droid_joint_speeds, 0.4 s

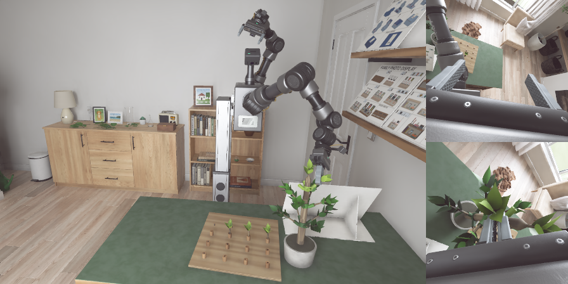R joints -39 131 -14 103 -60 -10 -23, 320 -752 1169, -21 -66 -72, -49 -57 66, 5. L joints 154 -7 -38 77 -59 44 158, 29 -175 1753, -32 -74 -59, -93 13 35, 110. Torso joints 913. Base. Camera -5 -1763 1627, -10 95 -29, 99 10 1

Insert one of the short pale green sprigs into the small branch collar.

[-0.01, 0.01, 0.01, 0.01, -0.01, -0.01, 0.02, 0.83, 0.00, 0.01, 0.00, 0.01, 0.00, 0.00, 0.00, 0.00, 0.000, 0.000, 0.000, 0.000]
